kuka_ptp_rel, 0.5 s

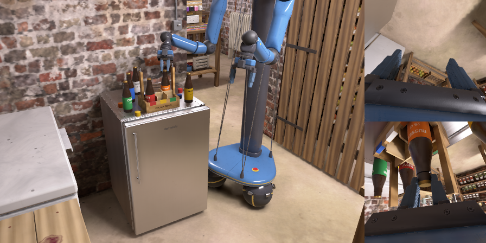R joints 29 6 108 36 -93 -55, 531 -315 1061, 53 37 -76, -57 82 0, 26. L joints 0 16 109 0 -109 0, 558 215 1094, 27 0 -96, 0 100 0, 94. Torso joints 831. Base. Camera 1939 913 1626, -71 -55 -44, -61 79 -1

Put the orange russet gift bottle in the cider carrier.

R: PTP_REL {A1 -0.13, A2 -0.51, A3 -1.55, A4 -0.13, A5 1.71, A6 -1.12}
R: GRIP(41.3)
